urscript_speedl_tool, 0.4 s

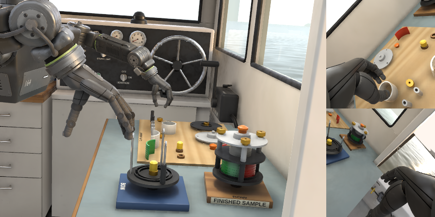R -97 198 644, 0 100 1, 97 0 23, 81, tips 13 -10 103, 18 89 104, 3 90 105, -11 90 102, -24 88 86. L 15 336 1503, 1 100 -1, -100 1 9, 22, tips 12 -22 104, 20 -57 106, 5 -56 105, -8 -34 55, -18 -33 50. Base. Camera 467, 2 23 97, 100 -7 0

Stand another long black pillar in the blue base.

speedl(in_tool([0.001, 0.000, 0.000, 0.00, 0.00, 0.00]), a=5) # right
rq_move(0) # right
set_thumb([0.000, 0.000, 0.000]) # right
set_index([0.000, 0.000, 0.000]) # right
set_middle([0.000, 0.000, 0.000]) # right
set_ring([0.000, 0.000, 0.000]) # right
set_little([0.000, 0.000, 0.000]) # right
speedl(in_tool([-0.149, 0.057, 0.057, -0.01, -0.01, -0.23]), a=5) # left
rq_move(186) # left
set_thumb([0.000, 0.000, 0.000]) # left
set_index([0.000, 0.000, 0.000]) # left
set_middle([0.000, 0.000, 0.000]) # left
set_ring([0.000, 0.000, 0.000]) # left
set_little([0.000, 0.000, 0.000]) # left
set_base([0.000, 0.000, 0.000])
